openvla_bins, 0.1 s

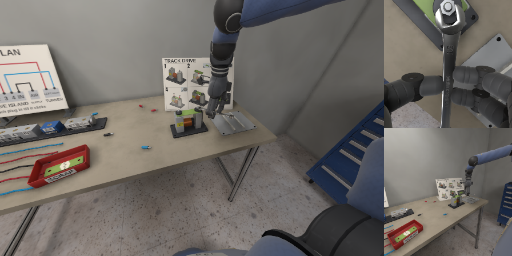R 103 -64 581, 2 73 68, 48 -60 64, 7, tips 0 -16 157, 15 14 159, -15 14 159. Base. Head -14 40. Camera 433, 0 -76 -64

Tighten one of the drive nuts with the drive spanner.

126 128 128 128 128 128 0 128 128 128 128 128 128 128 128 128 128 128 128 128 128
